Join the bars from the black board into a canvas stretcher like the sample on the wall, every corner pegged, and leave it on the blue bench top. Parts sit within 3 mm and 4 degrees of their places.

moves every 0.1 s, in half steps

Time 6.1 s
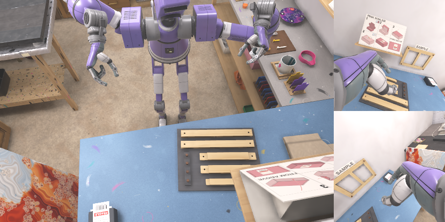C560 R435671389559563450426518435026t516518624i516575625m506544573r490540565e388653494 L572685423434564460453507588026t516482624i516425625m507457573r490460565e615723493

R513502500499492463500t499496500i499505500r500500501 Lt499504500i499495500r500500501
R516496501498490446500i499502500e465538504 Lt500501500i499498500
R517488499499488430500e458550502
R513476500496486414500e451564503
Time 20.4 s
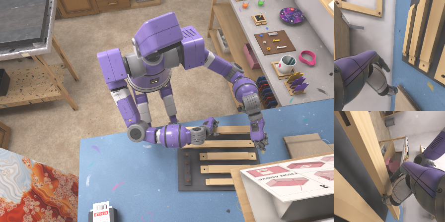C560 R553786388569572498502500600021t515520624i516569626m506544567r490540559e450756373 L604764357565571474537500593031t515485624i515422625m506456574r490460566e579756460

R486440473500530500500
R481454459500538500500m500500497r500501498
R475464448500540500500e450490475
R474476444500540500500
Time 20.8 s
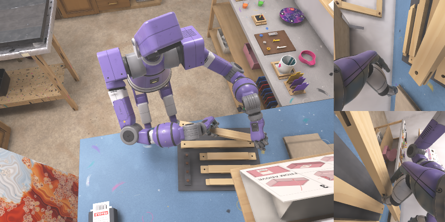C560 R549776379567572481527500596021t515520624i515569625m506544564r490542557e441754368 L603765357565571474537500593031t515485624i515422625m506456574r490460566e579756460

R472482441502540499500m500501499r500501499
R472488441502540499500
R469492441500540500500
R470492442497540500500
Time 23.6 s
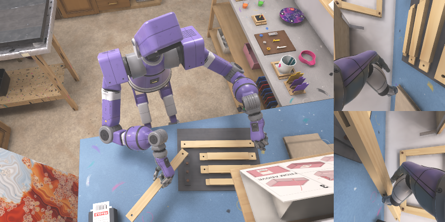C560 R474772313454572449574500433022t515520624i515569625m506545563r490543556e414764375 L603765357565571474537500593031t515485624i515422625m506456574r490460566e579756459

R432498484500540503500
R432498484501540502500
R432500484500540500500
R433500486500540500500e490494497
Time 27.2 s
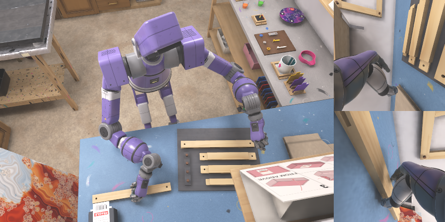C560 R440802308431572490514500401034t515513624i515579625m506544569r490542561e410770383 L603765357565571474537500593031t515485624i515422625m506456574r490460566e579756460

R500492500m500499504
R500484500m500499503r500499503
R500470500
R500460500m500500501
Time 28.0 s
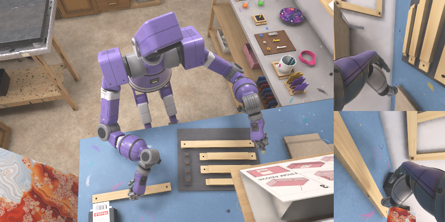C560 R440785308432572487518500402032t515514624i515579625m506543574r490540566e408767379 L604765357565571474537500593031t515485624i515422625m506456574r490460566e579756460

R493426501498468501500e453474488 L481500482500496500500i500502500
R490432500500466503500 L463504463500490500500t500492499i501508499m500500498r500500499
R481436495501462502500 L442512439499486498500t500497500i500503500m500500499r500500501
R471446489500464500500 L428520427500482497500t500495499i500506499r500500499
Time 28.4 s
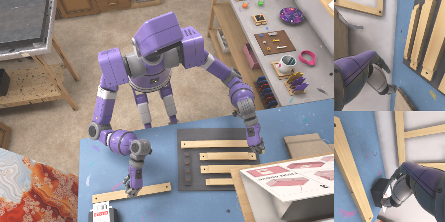C560 R438771307436571470542500409032t515514624i515579625m506543574r490540566e398761378 L597766350567571478532500595022t515479624i515427625m506457573r490460566e575760450

R456460483500464500500 L421526422500480497500t500501500i500499500m500500501r500500501
R443476479500464500500 L421534422499480498500
R435486475500462500500 L424544422499480498500
R433494473500462500500 L427552425499480498500
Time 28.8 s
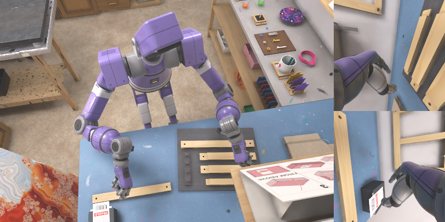C560 R427765302446571455564500424032t515514624i515579625m506543574r490540566e381754383 L581773335570570488517500598023t515479624i515427625m506457574r490460567e562766431

R433498473500462500500 L428558427499480498500
R438500475499464498500 L433560433499482498500
R446498479499470498500 L444556445499486498500
R459500484500478500500 L460544462499490498500e460496462
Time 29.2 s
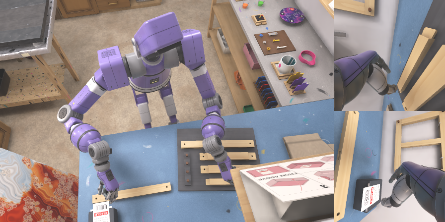C560 R415764297459570442582500442032t515514624i515579625m506543574r490540566e365742391 L567784321572570497504500600023t515480624i515427625m506457574r490460567e546768418

R477500490500488500500 L481526479500494500500e485494481
L495510494500498500500
hold
hold
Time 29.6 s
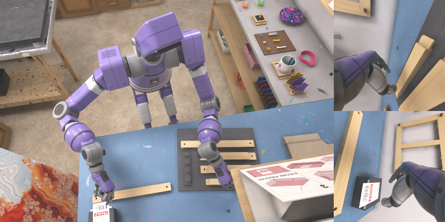C560 R412764296462570440585500447032t515514624i515579625m506543574r490540566e363739392 L564788319572569499501500600023t515480624i515427625m506457574r490460567e544767415

hold
hold
L500514500
L500528500
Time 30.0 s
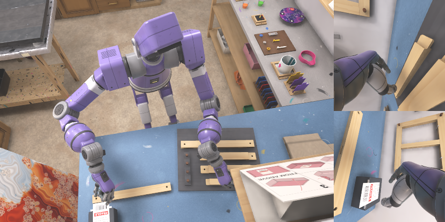C560 R412764296462570440585500447032t515514624i515579625m506543574r490540566e363739392 L564789319572569499501500600023t515480624i515427625m506457574r490460567e544767415

L498536501
L498536501
L498538501
L500534500
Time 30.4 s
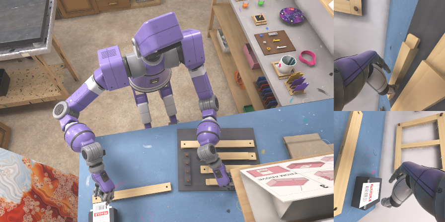C560 R412764296462570440585500447032t515514624i515579625m506543574r490540566e363739392 L564797319572569499501500600023t515480624i515427625m506457574r490460567e543769417

L500526500
L500518500t500498500i500501500
L500512500t500496500i500503500
hold
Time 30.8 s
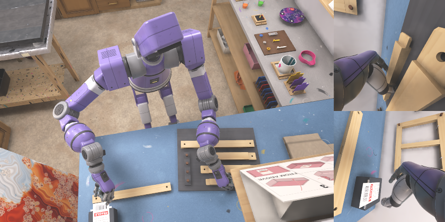C560 R412764296462570440585500447032t515514624i515579625m506543574r490540566e363739392 L564800319572569499501500600020t515477624i516428625m506457574r490460567e542770417

Lt500497500i500503500
L500500500t500497500i500503500
Li499503500
Lt499497500i499503500
Lt500502500i500504500
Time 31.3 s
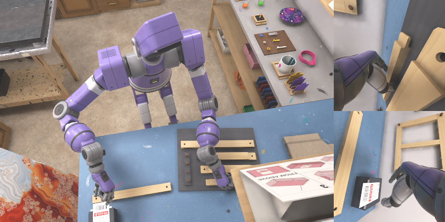C560 R412764296462570440585500447032t515514624i515579625m506543574r490540566e363739392 L564800319572569499501500600015t515474624i515431625m506457574r490460567e542770417

L500492500t500501500i500501500r500500499
L500484500t501494499i501506499m500500499r500500498
L500472500t501486497i502512497m500500497r500500497
L500462500t501483496i502515496r500500497
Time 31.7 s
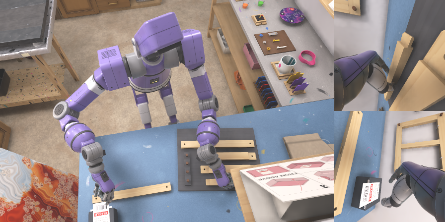C560 R412764296462570440585500447032t515514624i515579625m506543574r490540566e363739392 L564796319572569499502500600014t516473624i516433625m506457572r490460564e542769417

L497444500i502515495m500500497r500500497
L490430503500502500500t501484496i502516495m500500497r500500497
L463432508501514502500m500500497r500500497
L437446516501528502500m500500497r500500497
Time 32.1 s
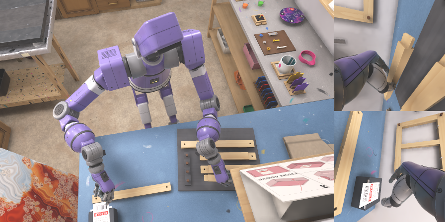C560 R412764296462570440585500447032t515514624i515579625m506543574r490540566e363739392 L559783320571570494508500600013t515473624i516434625m506456568r490460560e544768416

L418464521500536500500m500500497r500499497e510510523
L409478523500536500500
L403490522502538499500m500500497r500499498
L402496523502538499500
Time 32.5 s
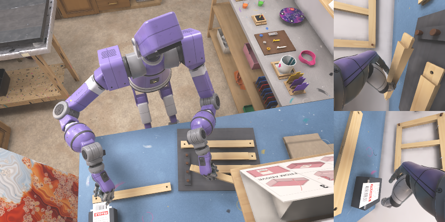C560 R412764296462570440585500447032t515514624i515579625m506543574r490540566e363739392 L540779324568569475535500594013t515473624i516434625m506456565r490459557e545771421

L403496522500536500500
L402498523501536502500m500499498r500499499
L403498522501536502500
L406500523500538500500
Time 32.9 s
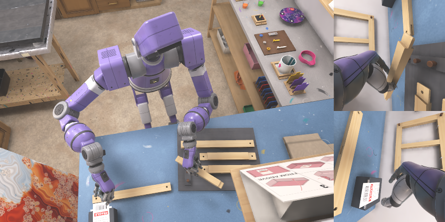C560 R412764296462570440585500447032t515514624i515579625m506543574r490540566e363739392 L520778329559569459558500582014t515473624i516434625m506455563r490458556e543773424

L405500521500538500500
L406500523501538502500
L405500521501538502500
L408500521500536500500
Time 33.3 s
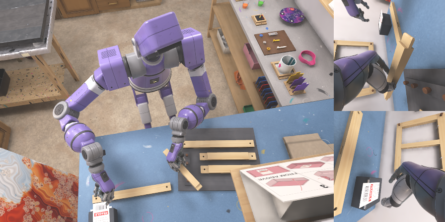C560 R412764296462570440585500447032t515514624i515579625m506543574r490540566e363739392 L499778333546569444578499563014t515473624i516434625m506455562r490458556e541774424

L408500521500536500500
L406498520501536502500
L406500520501538502500
L409500520500536500500
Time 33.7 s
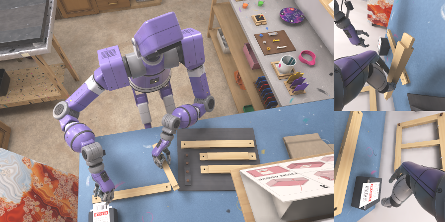C560 R412764296462570440585500447032t515514624i515579625m506543574r490540566e363739392 L479778337529570434592499540014t515473624i516434625m506455562r490458556e537774422

L408500521500536500500
L411500519501536502500
L424500516501532502500
L446500512501522502500
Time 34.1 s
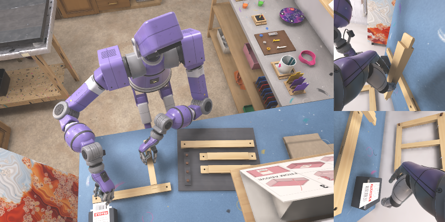C560 R412764296462570440585500447032t515514624i515579625m506543574r490540566e363739392 L461778341513570430598499518014t515473624i516434625m506455562r490458556e533773418

L468498507498512501500
hold
L500500500500502500500
hold
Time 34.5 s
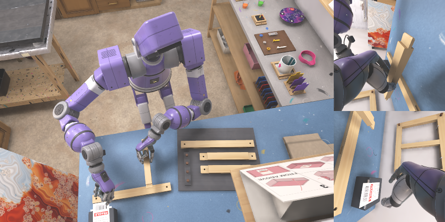C560 R412764296462570440585500447032t515514624i515579625m506543574r490540566e363739392 L459778342511570429599499514014t515473624i516434625m506455562r490458556e532773417

hold
L481510505
L457522510
L434534513
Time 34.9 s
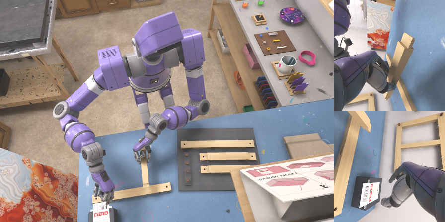C560 R412764296462570440585500447032t515514624i515579625m506543574r490540566e363739392 L453781343511570429599499514014t515473624i516434625m506455562r490458556e529773417

L421544516500498500500
L416552520e445510505
L419558520e464496490
L440554514e484490482
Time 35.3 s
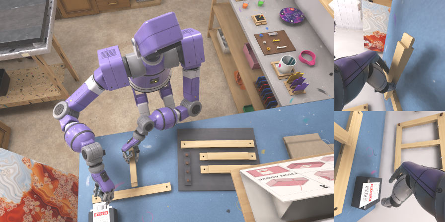C560 R412764296462570440585500447032t515514624i515579625m506543574r490540566e363739392 L436792346511570429599499515014t515473624i516434625m506455562r490458556e518775417

L461550508t502483495r500499499e492490486
L481542505e501494492
L494532502e508496494
L501522502e509496493
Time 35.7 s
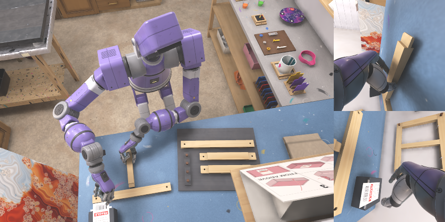C560 R412764296462571440585500447032t515514624i515579625m506543574r490540566e363739392 L433801348511570429599499515014t516473624i516434625m506455562r490457555e518774415

L502514499e510492490
L502504493e509488485
L503502488e506486482
L503502485e507486479
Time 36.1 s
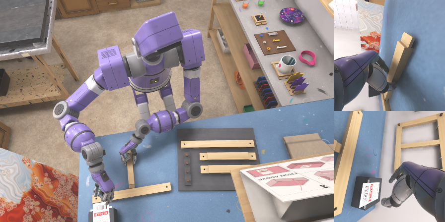C560 R412764296462570440585500447032t515514624i515579625m506543574r490540566e363739392 L433801346511570429599500515014t516473624i516434625m506455562r490457555e519772413

L504502482e506484478
L504502482e504484479
L504502479e504482479
L504502482e504482479
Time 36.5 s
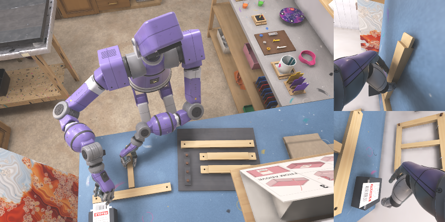C560 R412764296462570440585500447032t515514624i515579625m506543574r490540566e363739392 L434801342511570429599500515013t516473624i516434625m506455562r490457555e520768408

L503502485e504484482
Le503490490
hold
hold
hold
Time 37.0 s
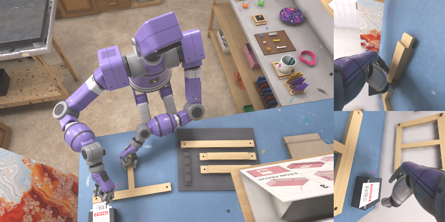C560 R412764296462570440585500447032t515514624i515579625m506543574r490540566e363739392 L434801341511570429599500515013t516473624i516434625m506455562r490457555e521766406

L500502497500498500500t501492498i501508498
Lt501500500i500501500
Lt500501500i500499500
L500502500t500501500i500498500
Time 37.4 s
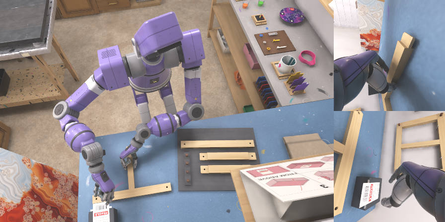C560 R412764296462570440585500447032t515514624i515579625m506543574r490540566e363739392 L434802341512570429599500516016t516475624i515432625m506455562r490457555e521766406

Lt500502500i500498500
Lt500503500i500498500
Lt500505500i500496500m500501504r500502504
Lm500502507r500503506
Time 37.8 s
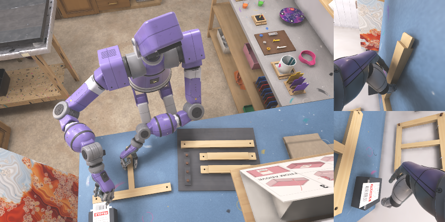C560 R412764296462570440585500447032t515514624i515579625m506543574r490540566e363739392 L434802341512570429599500516021t515478624i515428625m506456565r490458557e521766406

Li500497500m500502507r500502508
Lm500500506
L500496500m500499505r500500504
L500488500e506488488
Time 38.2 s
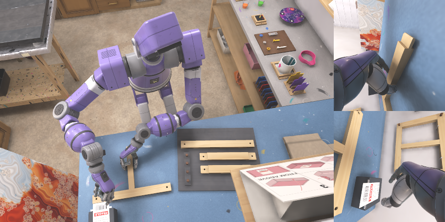C560 R412764296462570440585500447032t515514624i515579625m506543574r490540566e363739392 L434801341511570429599500516024t515480624i515426625m506457573r490459565e521766406

L500476500r500500502e512476476
L500466500e510472474
L502450499m500500501e509472475
L502432499e513458465
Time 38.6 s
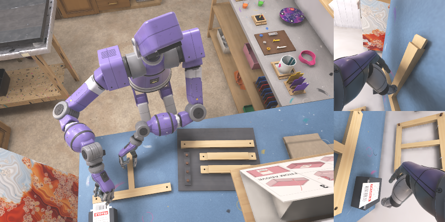C560 R412764296462570440585500447032t515514624i515579625m506543574r490540566e363739392 L434792341511570429599500516024t515480624i515426625m506457574r490459566e523761401

L509412495500496500500e518440455
L525404490500490500500e523426452
L548410480500484500500e533434464
L573430473502482499500e546454482
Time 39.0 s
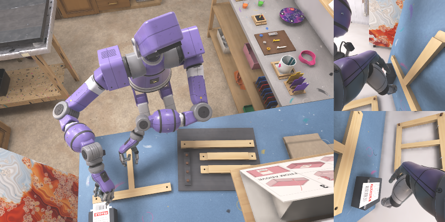C560 R412764296462570440585500447032t515514624i515579625m506543574r490540566e363739392 L441774338517569430597500523024t515480624i515426625m506457574r490459566e528748392

L591448467503482500500e559470497
L600466465501482502500e565480508
L605476466500480500500
L610484465500480500500
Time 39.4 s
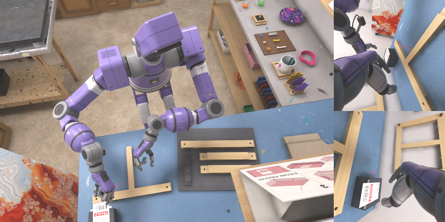C560 R412764296462570440585500447032t515514624i515579625m506543574r490540566e363739392 L463767331526570433593500536024t515480624i515426625m506457574r490459566e541743393

R504500502500496500500t500501500i500499500 L609488468500482500500e562500528
R513500507500488500500 L611492470500482500500
R525502513500476500500 L612496474500482500500
R535502516500468500500 L610496475500482500500
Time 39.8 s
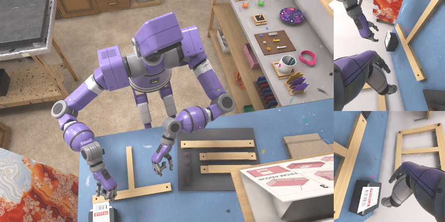C560 R416764297469570436590500457031t515515624i515578625m506543574r490540566e362738393 L486765325534570437588501548024t515480624i515426625m506457574r490459566e554742399

R539506518500462500500 L614498480500480497500
R541508516500460500500 L615498484500480497500
R538510516502460499500 L611498490500482500500
R538512516502460499500 L612498497500482500500e553484545
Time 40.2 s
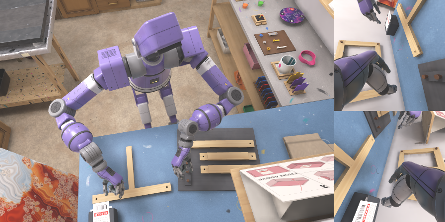C560 R425766301489571430599500484031t515515624i515578625m506543574r490540566e360734393 L510765322542570443581500559024t515480624i515426625m506457574r490459566e566740407

R538514516500462500500 L612500504500482500500e553482548
R541516516500460500500 L614500510500482500500e551484552
R539518515502460499500 L612500517500482500500e546488556
R538518516502460499500 L612498524500480500500e544484560
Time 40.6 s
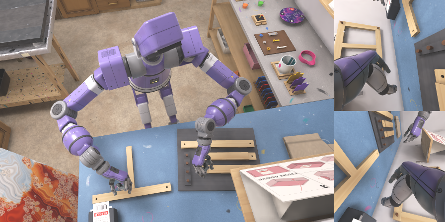C560 R435769304509571430599500513031t515515624i515578625m506543574r490540566e362736391 L534764324549570448572500569024t515480624i515426625m506457574r490459566e576737418

R537520515500460500500 L606500529500480500500
R537524515500460500500 L607502536500482500500
R535524513500460500500 L608502540500482500500
R535524513500460500500 L606500544500482500500
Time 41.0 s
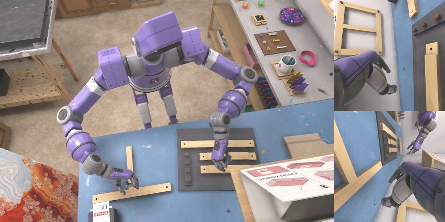C560 R443774307529571435592500540031t515515624i515578625m506543574r490540566e367742387 L557765332555570455562501578024t515480624i515426625m506457574r490459566e585734432

R534526511500462500500 L601500548500482500500
R534530511500460500500 L601500551500482500500
R531528511500462500500 L599500552502482499500
R534528511500460500500 L601500555502480499500
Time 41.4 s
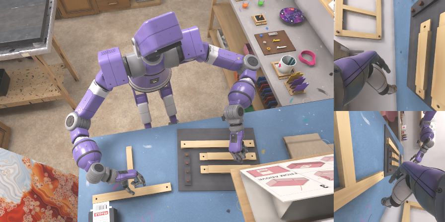C560 R451780310546570446576500565031t515515624i515578625m506543574r490540566e376748382 L578765343561570463551500586024t515480624i515426625m506457574r490459566e591729447

R533530510501462502500 L599500555501480502500
R533532510501462502500 L599500555501482502500
R529530508500464500500 L591500551500484500500
R522524506498472501500 L572500540500486500500
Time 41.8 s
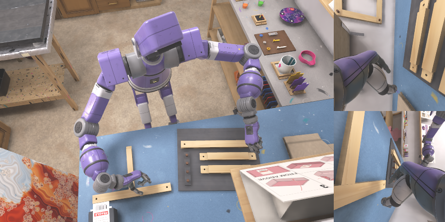C560 R458786312559570460556499583031t515515624i515578625m506543574r490540566e387750375 L598765354565571471540500591024t515480624i515426625m506457574r490459566e593722460

R515516503498482501500 L547500527500490500500
R507508502501492502500 L520500512
hold
L500500500
hold
